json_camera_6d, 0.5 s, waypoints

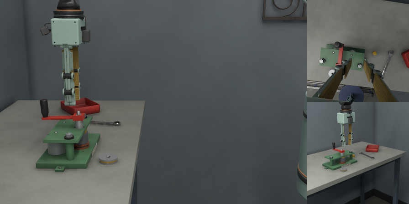R -257 -21 1221, -1 97 25, 2 -25 97, 52. Base. Camera 440, 0 -97 -25
{"arm": {"position": [-0.257, -0.021, 1.221], "rotation": [-1.000, -0.017, 0.020, 0.023, -0.254, 0.967], "gripper": 0.052}, "base": [0.000, 0.000, 0.000]}

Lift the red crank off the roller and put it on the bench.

{"arm": {"position": [-0.225, -0.012, 1.141], "rotation": [-1.000, -0.003, 0.022, 0.022, -0.246, 0.969], "gripper": 0.052}, "base": [0.000, 0.000, 0.000]}
